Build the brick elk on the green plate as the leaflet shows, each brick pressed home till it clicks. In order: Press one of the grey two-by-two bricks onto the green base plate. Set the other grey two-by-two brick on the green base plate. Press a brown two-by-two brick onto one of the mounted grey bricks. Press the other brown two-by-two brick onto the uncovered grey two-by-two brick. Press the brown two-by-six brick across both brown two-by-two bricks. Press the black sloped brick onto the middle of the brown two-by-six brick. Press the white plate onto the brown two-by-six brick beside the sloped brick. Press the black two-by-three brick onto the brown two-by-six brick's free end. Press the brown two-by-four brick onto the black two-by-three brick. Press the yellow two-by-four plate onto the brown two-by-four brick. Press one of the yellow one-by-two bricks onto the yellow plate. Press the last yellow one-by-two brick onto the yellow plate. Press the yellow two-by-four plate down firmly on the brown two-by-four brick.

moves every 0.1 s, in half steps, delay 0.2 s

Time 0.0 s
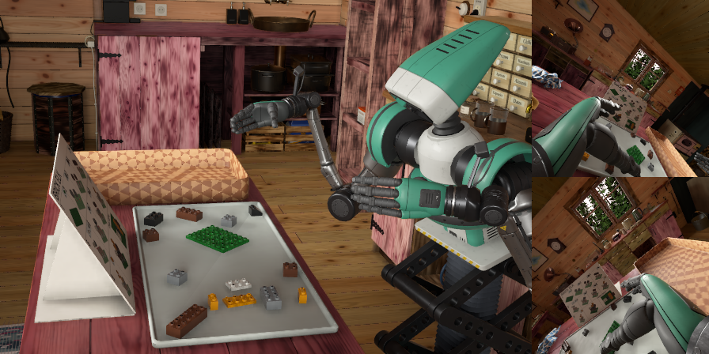C519 R496618708474524406404502527096t515488623i521606624m504606625r487607622l472604602e567685738 L559614574442518579581518555096t515512623i521394624m504394625r487393622l472396602e657678563

hold
R501494502 L501494502
R504482502e508482507 L504482502e501484502
R504466502498500501500e517464509 L504466502498500501500e505466506
R504450502500500503500e523448510 L504450502e507450509
R504446502e519442511 L504446502e507444505
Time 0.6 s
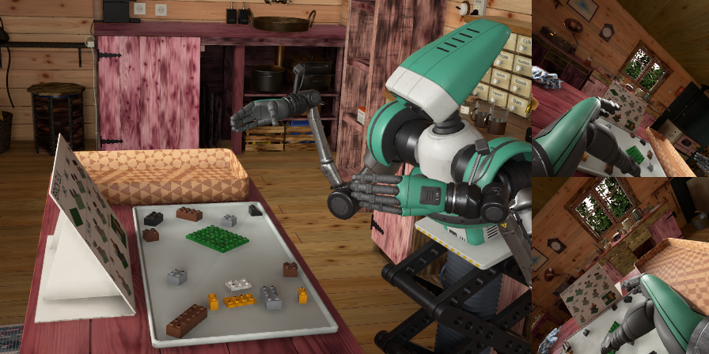C519 R496615709474524406404502527096t515488623i521606624m504606625r487607622l472604602e568681740 L559610574442518579581519555096t515512623i521394624m504394625r487393622l472396602e657675563

R503444500e513440513 L503442500500500500500e506442501
R500450500e515446509 L500450500e507446502
R499456498e515448503 L499456498e509450505
R500456500e515450503 L499456498e508450507
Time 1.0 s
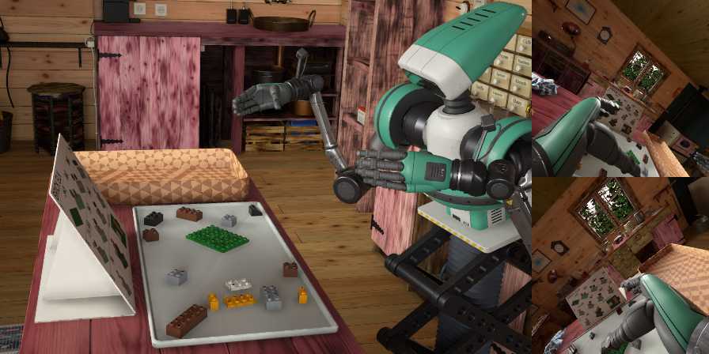C519 R497603709474523406404501527096t515488623i521606624m504606625r487607622l472604602e571669742 L560599575442518579581520555096t515512623i521394624m504394625r487393622l472396602e658663563

R500456500e515450503 L500456500e508450507
R500458500e515450503 L500458500e509450508
R500460500e515452503 L500458500e508450507
R499460498e514452505 L499458498e507450505
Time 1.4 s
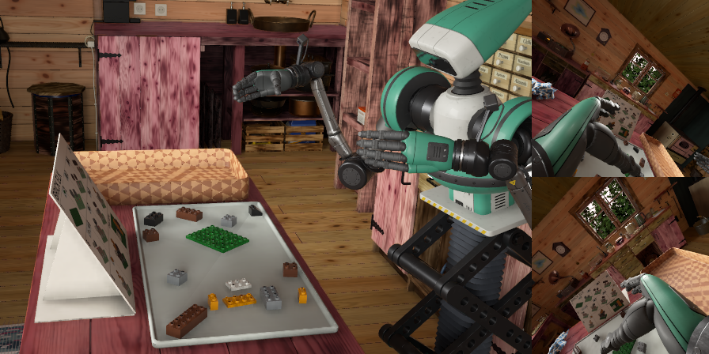C519 R497594709474523406404501527096t515488623i521606624m504606625r487607622l472604602e574658743 L560590575442518579581520555096t515512623i521394624m504394625r487393622l472396602e660652565

R497458500e511450504 L499458498e507450505
R497460500e512450506 L497460500e507452505
R499466498502500499500e514454505 L497464500e508454507
R499474498e518458501 L497474500502500499500e511460511
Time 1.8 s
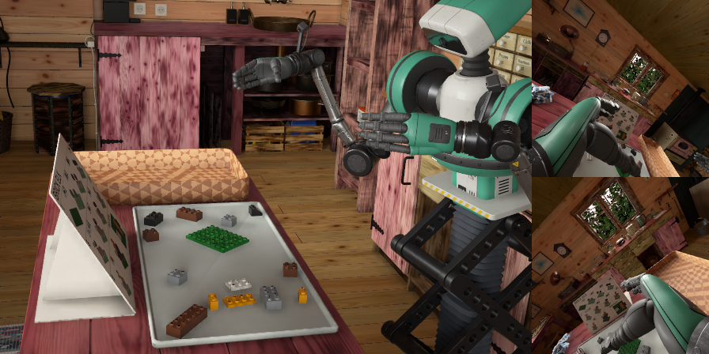C519 R496585709474523406404501527096t515488623i521606624m504606625r487607622l472604602e577648744 L559581575442518579581520555096t515512623i521394624m504394625r487393622l472396602e661642566

R497486500e517472502 L499486498e509474511
L499498498
R499504498
hold
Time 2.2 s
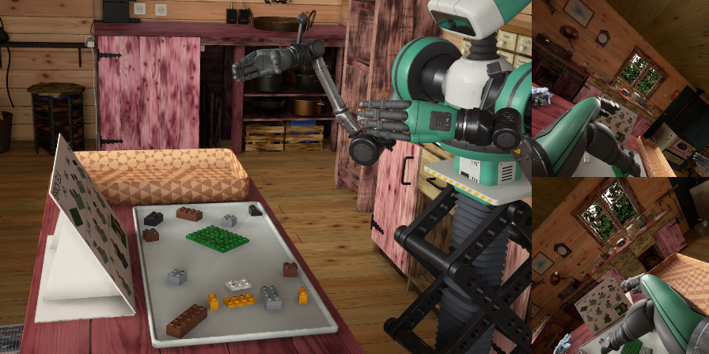C519 R496582709474524406404502527096t515488623i521606624m504606625r487607622l472604602e580642744 L559578574442518580581519555096t515512623i521394624m504394625r487393622l472396602e663636568

R500496500
hold
B502501497
B508506489
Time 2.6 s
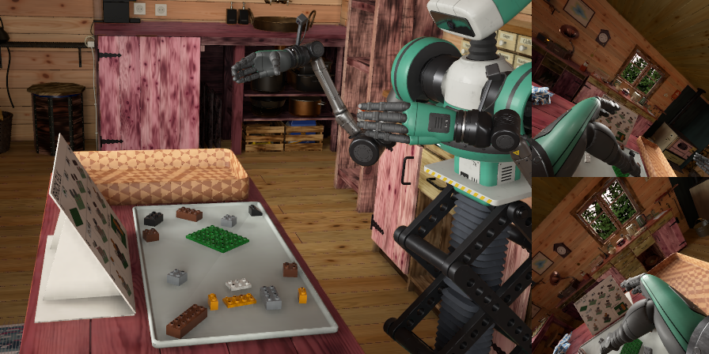C519 R496582708474524406404502527096t515488623i521606624m504606625r487607622l472604602e580642744 L559578574442518579581519555096t515512623i521394624m504394625r487393622l472396602e663637567

B517512478
B526518466
B533522457
B539526450
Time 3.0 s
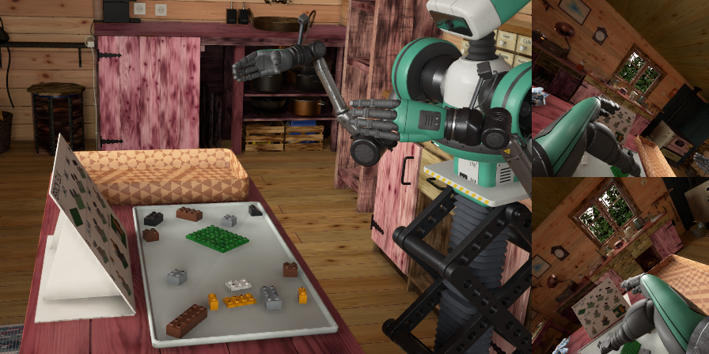C519 R495582711469524408405502532096t515488623i521606624m504606625r487607622l472604602e580642741 L550577574446518583584519551096t515512623i521394624m504394625r487393622l472396602e653637560

B542528446
B543528444
B541527446
B537525450
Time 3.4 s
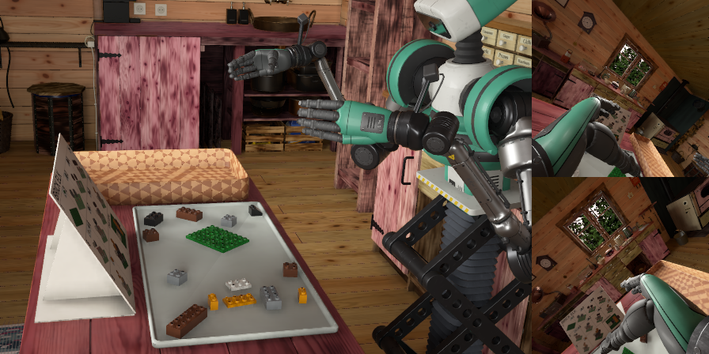C519 R491582715455524414411502546096t515488623i521606624m504606625r487607622l472604602e581642732 L525578571460518590591519537096t515512623i521394624m504394625r487393622l472396602e625637543

B531521458
B524516467
B516511479
hold
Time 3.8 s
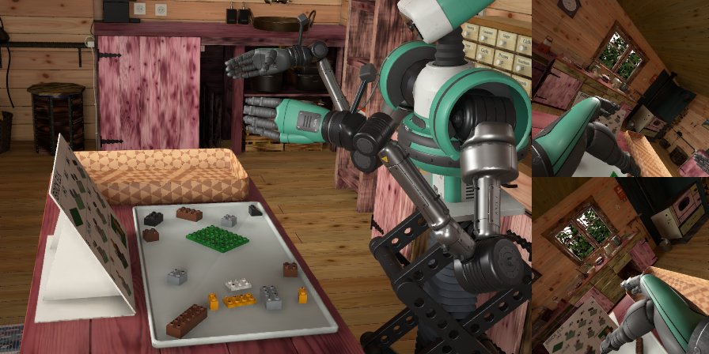C519 R489582719445524420418502557096t515488623i521606624m504606625r487607622l472604602e580642726 L504578572471518594595518525096t515512623i521394624m504394625r487393622l472396602e600637532

hold
hold
hold
hold
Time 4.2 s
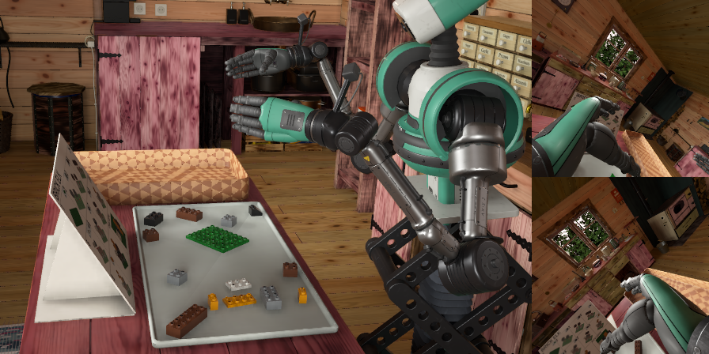C519 R489582720444524421419502558096t515488623i521606624m504606625r487607622l472604602e580642725 L502577573473518595595519524096t515512623i521394624m504394625r487393622l472396602e597637531

hold
Lm500501500
Li498500500m500515500r500508501l500501501
Li496500500m500547485r500538496l502520507
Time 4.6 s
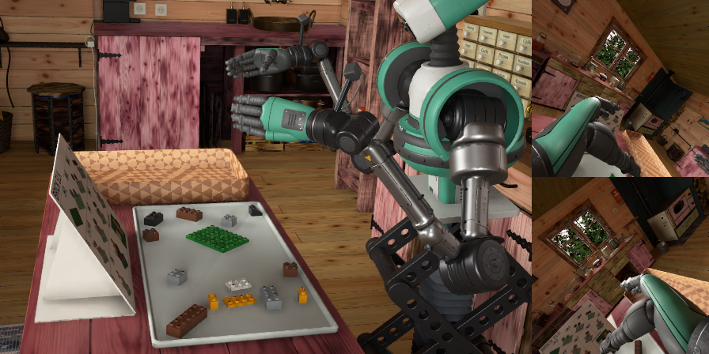C519 R489582720444524421419502558096t515488623i521606624m504606625r487607622l472604602e580642725 L502578573473518595595519524096t515512623i521394624m504394625r487393622l472396602e597637531

Li495500500m501555465r502563471l505552498
Lm502540453r502553451l507562471
Li498500500m502517465r502525452l505540452
Lr501504473l502513463
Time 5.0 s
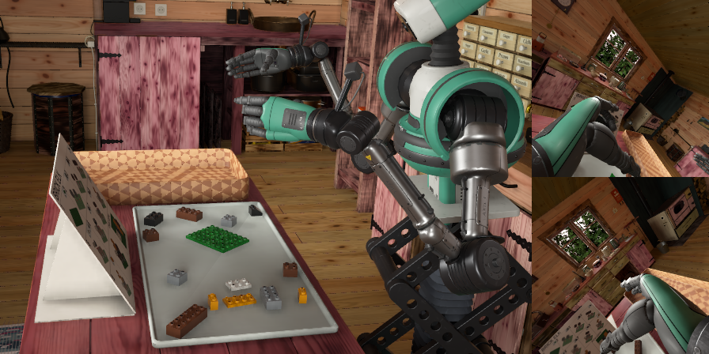C519 R489582720444524421419502558096t515488623i521606624m504606625r487607622l472604602e580642725 L502578573473518595595519524073t515512623i516396624m505452591r489456594l477449599e597637531

Ll500499483
hold
Rm500499500 Lr500500499l500499497
Ri498500500m500485500r500492501l500499501
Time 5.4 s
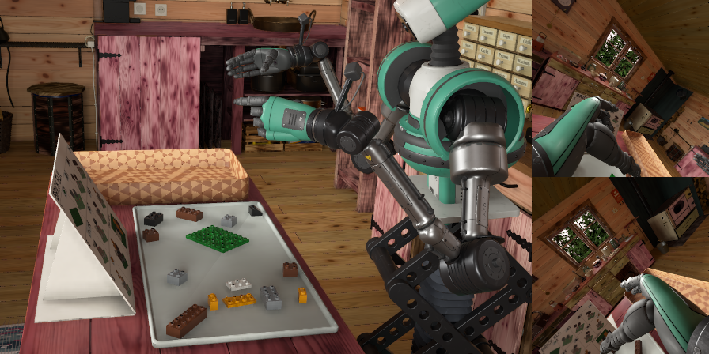C519 R489582720444524421419502558096t515488623i521606624m504606625r487607622l472604602e580642725 L502578573473518595595519524071t515512623i515395624m506457575r490460567l478461561e597637531

Ri496500500m500453485r500462496l502480507
Ri495500500m501445465r502437471l505448498
Rm502459453r502448450l507438471
Ri498500500m502483465r502475452l505460452
Rr501496474l502487464
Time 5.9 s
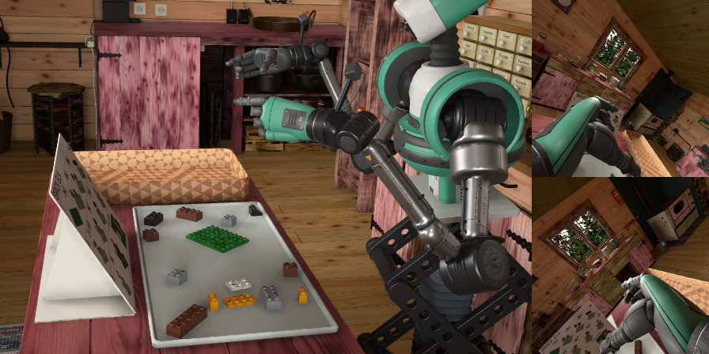C519 R489582720444524421419502558076t515488623i517605624m505553600r488552605l475564607e580642725 L502578573473518595595519524071t515512623i515394624m506457575r490460566l478461559e597637531

Rl500500483
hold
Rr500500498l500501497 L498506501t500495501i500505501
L491518502499498498500t500489502i500510502
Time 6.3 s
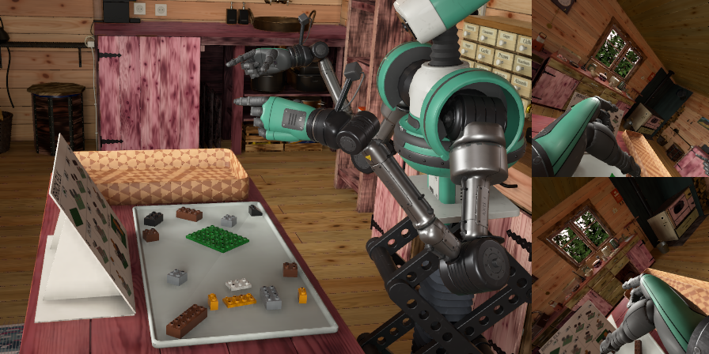C519 R489582720444524421419502558072t515488623i515605624m506543575r490540568l478538562e580642725 L502578573473518595595519524071t515512623i515394624m506457575r490460566l478461559e597637531

L484538502496492495500t500489501i500512501
L477556506491484489500t500487500i500513500
L472572509488478484500t500490500i500511500
L466584512485472481500t500489500i500512500
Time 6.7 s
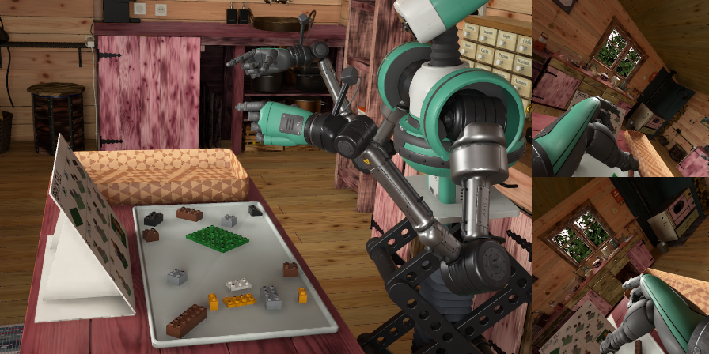C519 R489582720444524421419502558072t515488623i515606624m506543575r490540566l478539560e580642725 L500583573470520593595517527054t515501625i515407626m506457575r490460566l478461559e600638532

L461592512487470480500i500506500
L460594511486468478500t500494500i500505500m500500499r500500499
L460594511484468480500t499500500r500499500
L460594511483468478500t500497500i500504500r500499500
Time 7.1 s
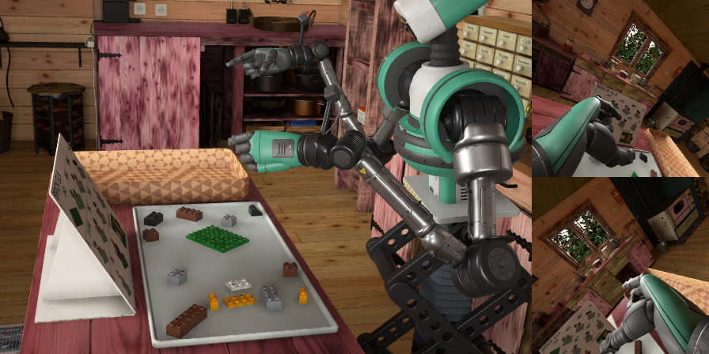C519 R489582720444524421419502558072t515488623i515606624m506543575r490540566l478539560e580642725 L492602575456534583590508544036t515489625i516419625m506457575r490460566l478461559e603639533

L460594511483468478500r500500501
L460594511483468478500t500496500
L460596511484468480500t500497500i500504500r500501500
L461596512484468480500t501488498i501512498m500500498r500500497l501500498
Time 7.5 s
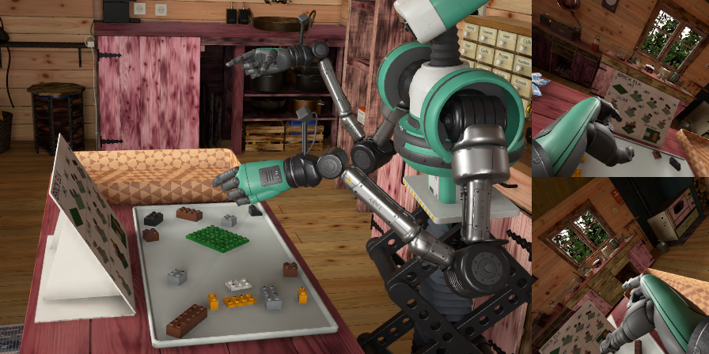C519 R489582720444524421419502558072t515488623i515606624m506543575r490540566l478539560e580642725 L484620577447548570580502560032t515487625i516422625m506457574r490459566l478461559e600642538

L461596512483468478500t500499500i499499500m500500501r500500499l501500500
L461594512483468478500i499495500m500500501
L466588512485470481500r500500501
L472580509486474483500r500500501
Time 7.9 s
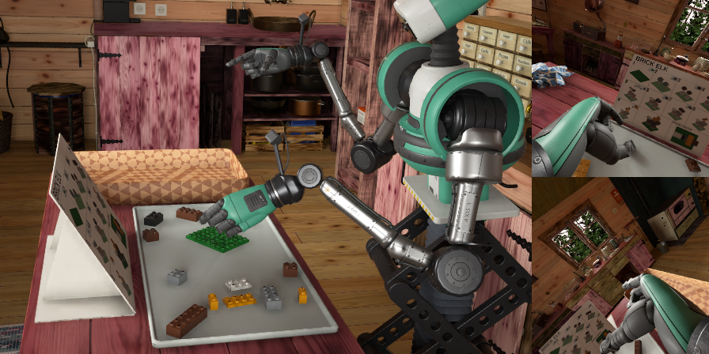C519 R489582720444524421419502558072t515488623i515606624m506543575r490540566l478539560e580642725 L475643579442566548563499578023t515480624i515427625m506457574r490460565l479461558e591649554

L479564506489480486500
L485544504493488491500
L494526502496494495500
hold
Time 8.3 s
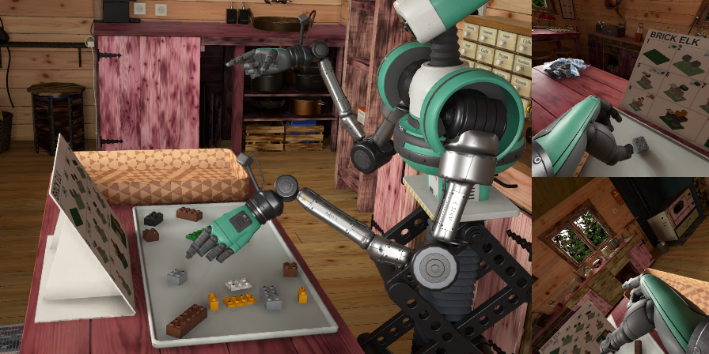C519 R489582720444524421419502558072t515488623i515606624m506543575r490540566l478539560e580642725 L469659580443576532549500587029t515484625i515423625m506457574r490460566l479461559e586650562

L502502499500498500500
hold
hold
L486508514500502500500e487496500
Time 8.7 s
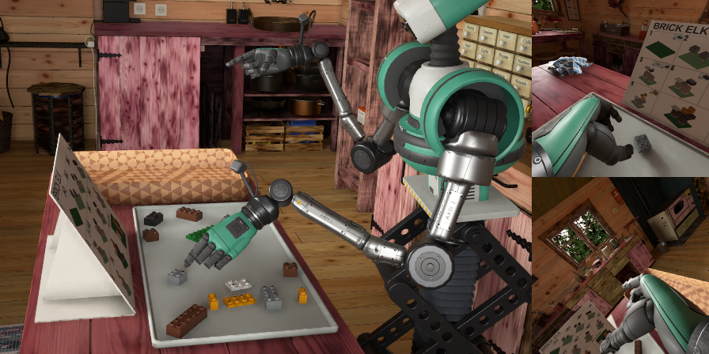C519 R489582720444524421419502558072t515488623i515606624m506543575r490540566l478539560e580642725 L469661580443577530547500588029t515484625i515423625m506457574r490460566l479461559e586650563

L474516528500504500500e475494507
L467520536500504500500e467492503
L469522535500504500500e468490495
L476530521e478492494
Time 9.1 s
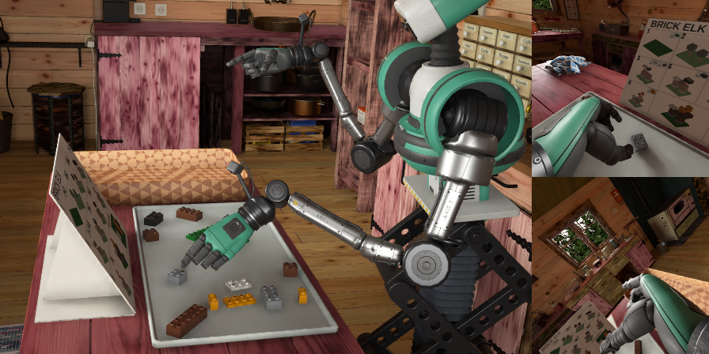C519 R489582720444524421419502558072t515488623i515606624m506543575r490540566l478539560e580642725 L466663584444577531548500588029t515484625i515423625m506457574r490460566l479461559e582649564

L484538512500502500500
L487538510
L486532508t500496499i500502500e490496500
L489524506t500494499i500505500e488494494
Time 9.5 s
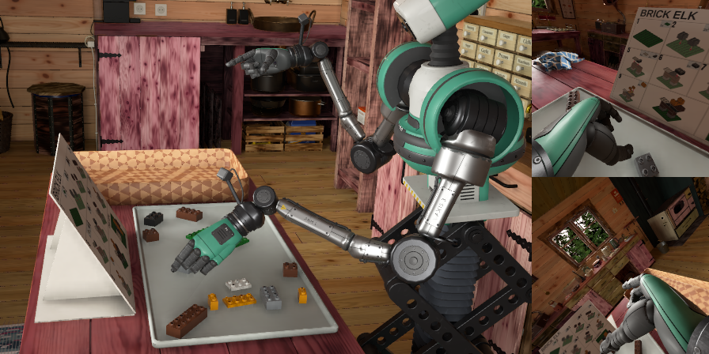C519 R489582720444524421419502558072t515488623i515606624m506543575r490540566l478539560e580642725 L461670588444577532550500587029t515484625i515423625m506457574r490460566l479461559e579648564

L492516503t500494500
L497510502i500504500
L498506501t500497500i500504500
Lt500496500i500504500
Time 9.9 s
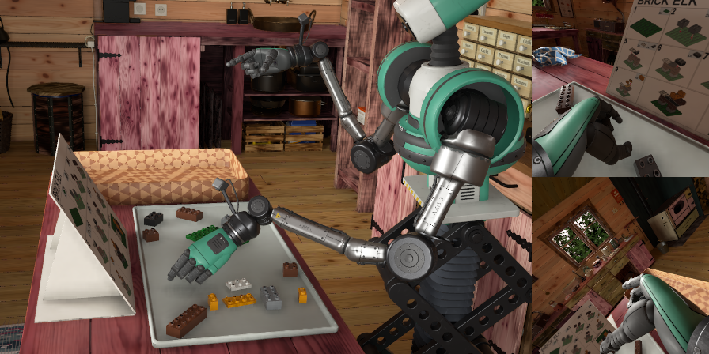C519 R489582720444524421419502558072t515488623i515606624m506543575r490540566l478539560e580642725 L459675590444577532550500587021t515478624i515427625m506457574r490460566l479461559e577648564

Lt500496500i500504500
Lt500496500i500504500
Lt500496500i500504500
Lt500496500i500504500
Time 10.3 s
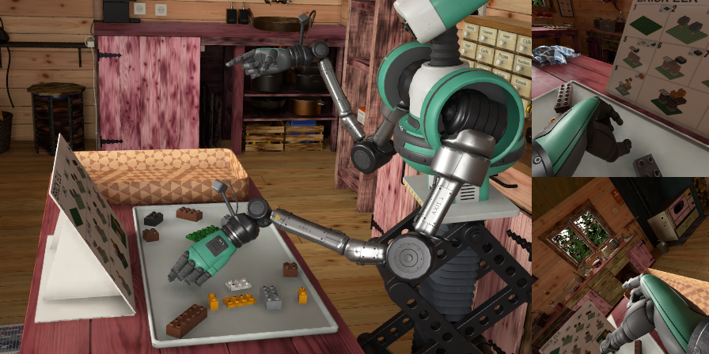C519 R489582720444524421419502558072t515488623i515606624m506543575r490540566l478539560e580642725 L459675590444577532550500587014t515474624i515431625m506457574r490460566l479461559e577648564

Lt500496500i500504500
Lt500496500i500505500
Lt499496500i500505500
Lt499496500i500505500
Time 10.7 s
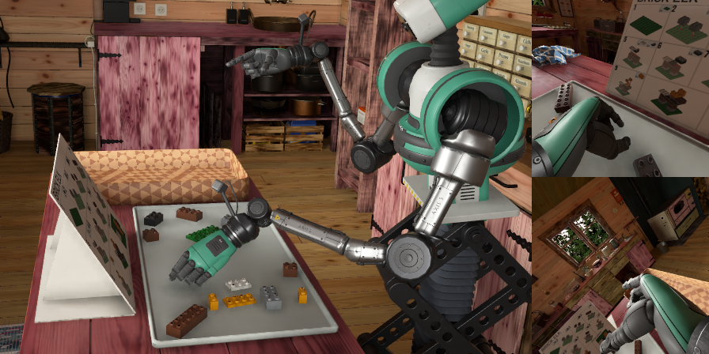C519 R489582720444524421419502558072t515488623i515606624m506543575r490540566l478539560e580642725 L459675590444577532550500587007t515469624i515436625m506457574r490460566l479461559e577648564

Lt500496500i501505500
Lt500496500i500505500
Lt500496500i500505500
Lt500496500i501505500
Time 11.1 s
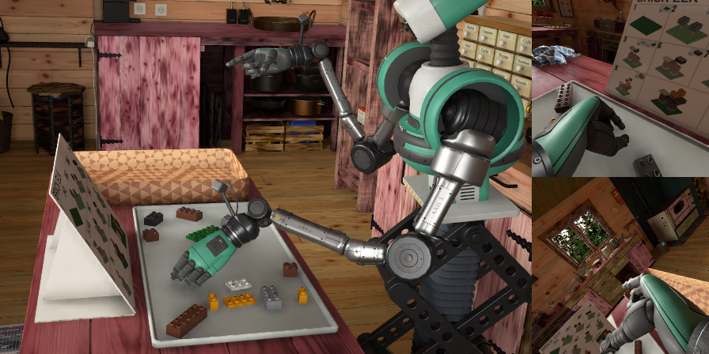C519 R489582720444524421419502558072t515488623i515606624m506543575r490540566l478539560e580642725 L459675590444577532550500587000t515464624i516442626m506457574r490460566l479461559e577648564

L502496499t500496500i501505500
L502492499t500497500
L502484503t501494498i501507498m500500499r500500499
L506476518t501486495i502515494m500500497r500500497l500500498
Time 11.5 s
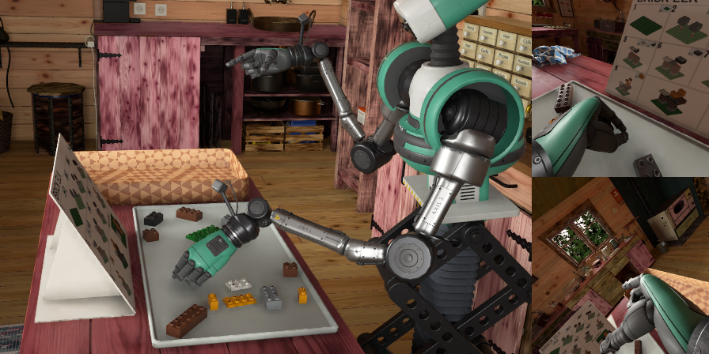C519 R489582720444524421419502558072t515488623i515606624m506543575r490540566l478539560e580642725 L459675590444577532550500587000t515460625i517447626m506457574r490460566l479461559e577648564

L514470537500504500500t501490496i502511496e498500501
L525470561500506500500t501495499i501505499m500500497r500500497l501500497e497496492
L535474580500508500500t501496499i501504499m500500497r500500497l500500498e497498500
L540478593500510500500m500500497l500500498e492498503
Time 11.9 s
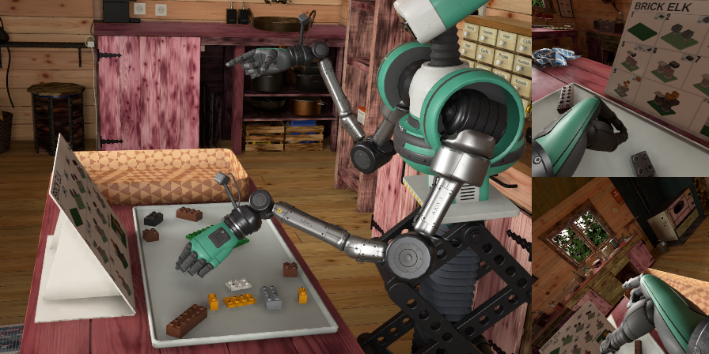C519 R489582720444524421419502558072t515488623i515606624m506543575r490540566l478539560e580642725 L461670595445577533551500586000t515459624i517449625m506457572r490460564l479461557e577648564

L543482601502512499500t500496498r500499498l500499498e493500511
L543486601501512502500m500499499l500499499e486496508
L543492601501512502500e486496518
L544498598500510500500i501504499e491502530
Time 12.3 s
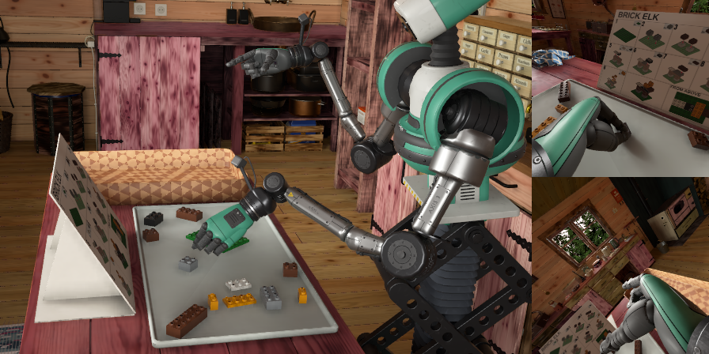C519 R489582720444524421419502558072t515488623i515606624m506543575r490540566l478539560e580642725 L470666614447577537557500582000t515460624i517449626m506457568r490460561l479460555e575647566

L541502595502510499500e499506541
L536508581500510500500e502506539
L527512563500508500500i500503499e503504530
L518518539t500496499e503502520
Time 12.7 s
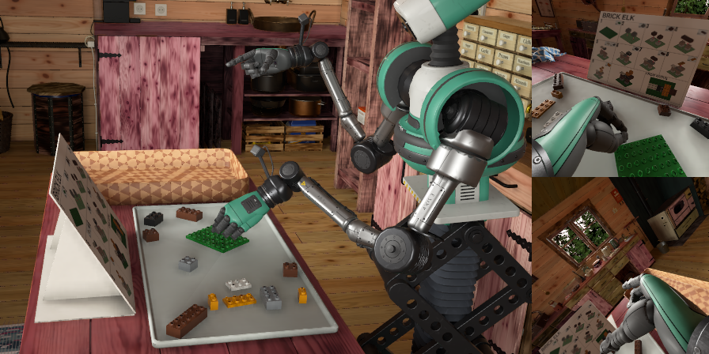C519 R489582720444524421419502558072t515488623i515606624m506543575r490540566l478539560e580642725 L479666634450576541563500578000t515460624i518449626m506456568r490459560l478460555e574648573

L510516523502502499500
L505508509
hold
hold
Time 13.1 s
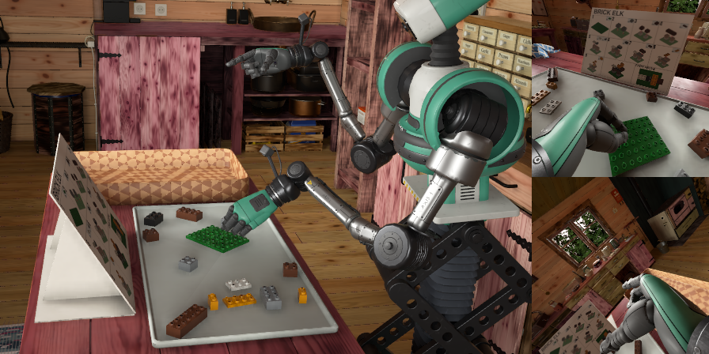C519 R489582720444524421419502558072t515488623i515606624m506543575r490540566l478539560e580642725 L482669642451576542565500576000t515461624i517449625m506456568r490459560l478460555e575648576

hold
L497490492t500498498i500500499
L492480483t500507500i499491502m500501502r500500502l500500502
L485474461500496500500t500519500i498478502m500501505r500501503l501502503
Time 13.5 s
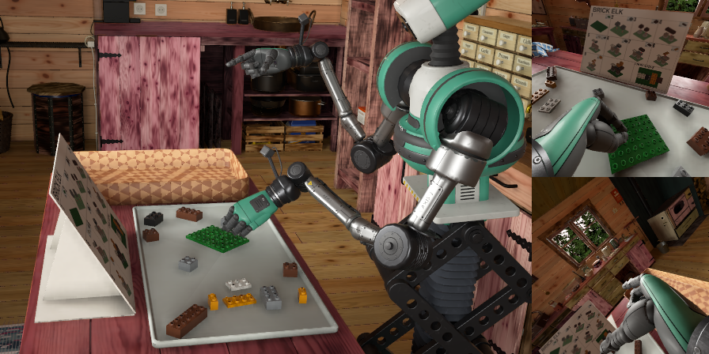C519 R489582720444524421419502558072t515488623i515606624m506543575r490540566l478539560e580642725 L482669641451576542565499576000t514461624i517450625m506456568r490459560l478460555e575648575

L476474440500490500500t500524500i498472501m500500506r500502503l500501503
L468482421500488500500t500518500r500501503l500501503e490492462
L463488407500486500500i499489498l500500502e485486448
L459496400500486500500t501502500e489486450
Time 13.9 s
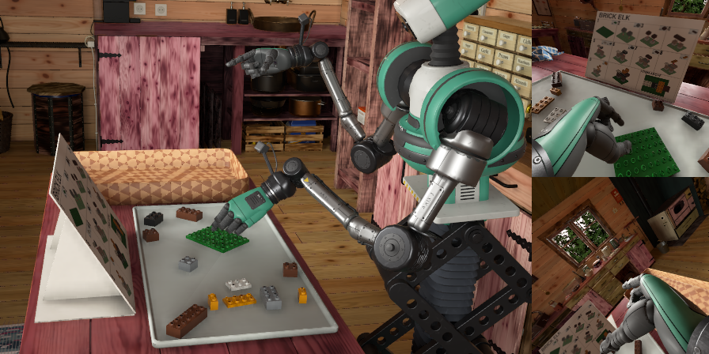C519 R489582720444524421419502558072t515488623i515606624m506543575r490540566l478539560e580642725 L477664630449576540561499579027t514483624i515425627m506456574r490461564l478461558e574647570

L462500403500486500500i500499499r500499501e496490460
L467510416500488500500t500499500e501494469
L473516433498488501500t500499500i500501500e500494477
L483522455
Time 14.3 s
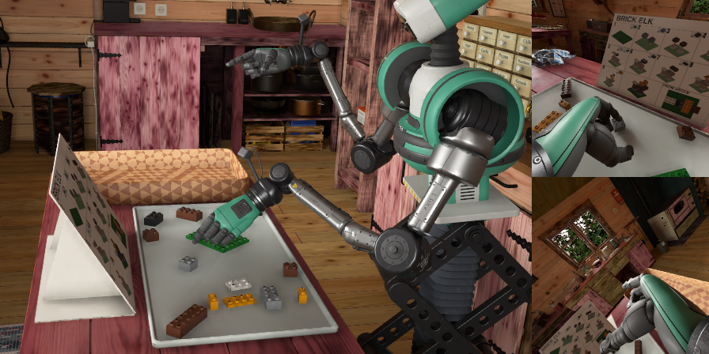C519 R489582720444524421419502558072t515488623i515606624m506543575r490540566l478539560e580642725 L469664611446576535553499585031t515485624i515421625m506456574r490460566l479461559e572645561

L490520475500496500500
L497514490t500499500i500501500
hold
hold
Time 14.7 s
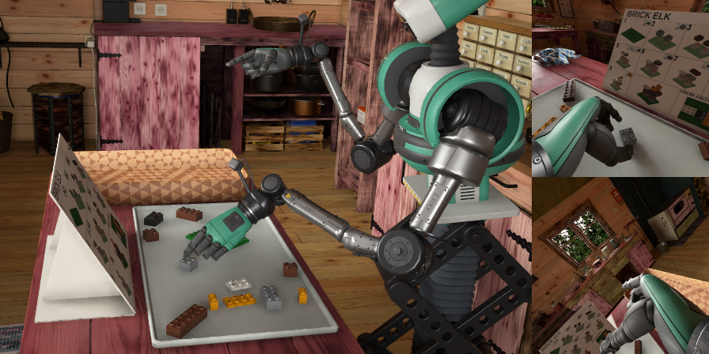C519 R489582720444524421419502558072t515488623i515606624m506543575r490540566l478539560e580642725 L466668604444576533550499587030t515484624i515422625m506456574r490460566l479461559e573645559

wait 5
L498506504
L493516508497500500500
L489524509
L487526510t500498500i500503500
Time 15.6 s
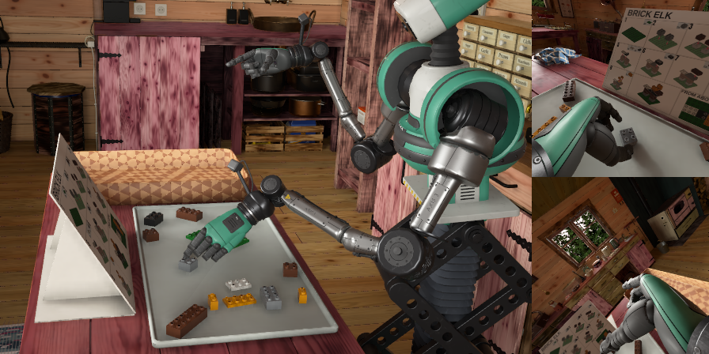C519 R489582720444524421419502558072t515488623i515606624m506543575r490540566l478539560e580642725 L466669604444577532550500587029t515484624i515422625m506456574r490460566l479461559e573645560

L488524507t500496500i500505500
L492518506t500496500i500505500
L497510502t500496500i500505500
L500504500t500496500i500505500
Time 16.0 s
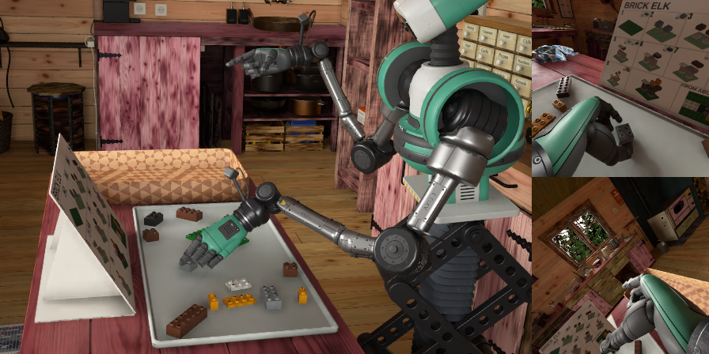C519 R489582720444524421419502558072t515488623i515606624m506543575r490540566l478539560e580642725 L464674606444577531550501587025t515481624i515426625m506456574r490460566l479461559e571645563

Lt500496500i500505500
Lt500496500i500506500
L500500500t500496500i500506500
Lt500497499i500504499
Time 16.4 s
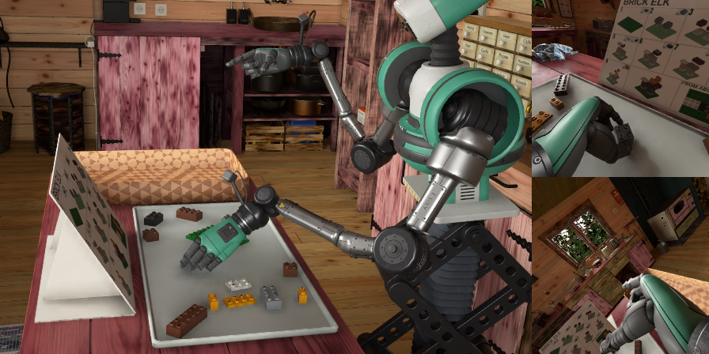C519 R489582720444524421419502558072t515488623i515606624m506543575r490540566l478539560e580642725 L463675606444577531550501587018t515477624i515432626m506456574r490460566l479461559e572645563

Lt501489497i502512496m500500498r500500498l500500499
Lt501480494i503519493m500500497r500500497l501500497
Lt501477494i503521493m500500497
L500494500t502477494i503521493m500500497r500500497l501499497
L501486502m500500497r500500497
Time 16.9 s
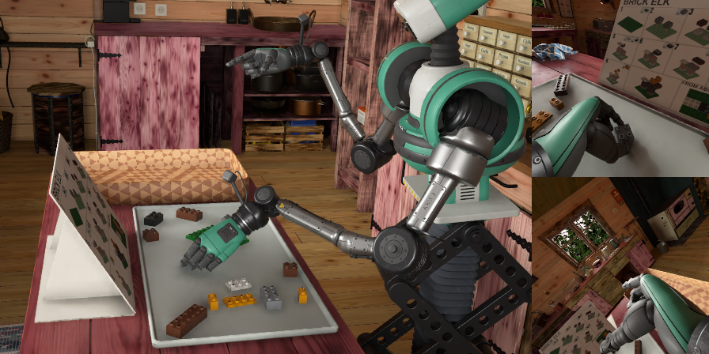C519 R489582720444524421419502558072t515488623i515606624m506543575r490540566l478539560e580642725 L463675606444577531550501587015t515476624i515435625m507456572r490460564l479461557e572645563

L505476509m500500497l500500498
L512470521500502500500m500500497r500500497l500500498
L523468543500506500500
L534472562500510500500m500500497r499499497l500499498e500504513
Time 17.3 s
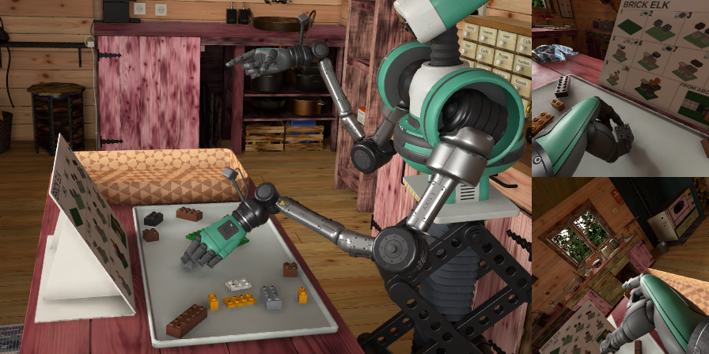C519 R489582720444524421419502558072t515488623i515606624m506543575r490540566l478539560e580642725 L464672608444577532550500587015t515475624i515434625m507456569r491460561l479460555e571645563

L540476580500512500500e500504520
L544482588502514499500m500500497l500499498e501506527
L545488589502514499500e505508532
L544496585500514500500m500499498r500499499l500499499e508508532
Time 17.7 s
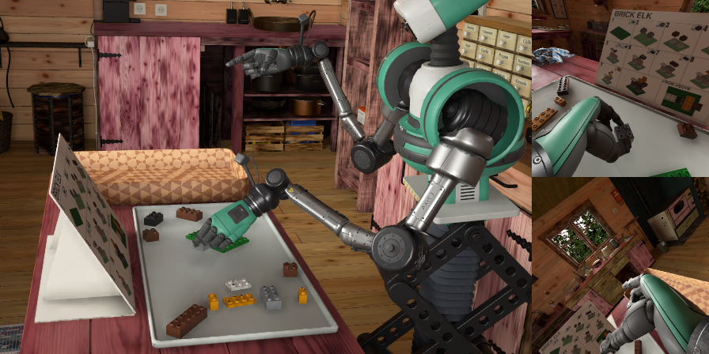C519 R489582720444524421419502558072t515488623i515606624m506543575r490540566l478539560e580642725 L471667621447577535556501583015t515475624i515434625m507456565r490459557l479459552e572646568

L538504572500512500500e508506529
L530512558500510500500e507504522
L520518538r500498499
L512518521503504500500
